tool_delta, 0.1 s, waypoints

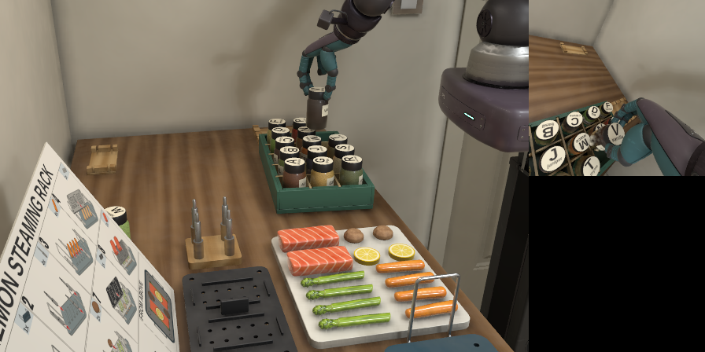R 116 354 1179, 0 100 -1, -68 0 74, 34, tips 15 21 124, 23 70 125, 6 71 125, -10 42 56, -22 42 51. Base. Camera 1408, 0 43 90, 100 -1 0

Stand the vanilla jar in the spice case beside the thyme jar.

R449498500499499501485t501516497i499492498m500493498r500499501l500500500 B500500500
